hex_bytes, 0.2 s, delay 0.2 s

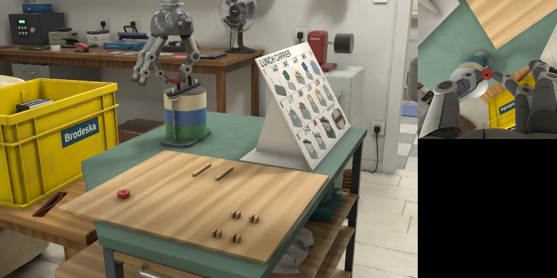R -99 207 1248, -1 100 -1, -91 -2 -41, 22, tips 0 -24 175, 30 95 176, 0 21 177, -30 97 176. Base. Camera 415, -1 30 95, 100 2 0

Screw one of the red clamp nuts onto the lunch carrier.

7E97FE83B800800800F41800800800800800800800800800800800800800800800
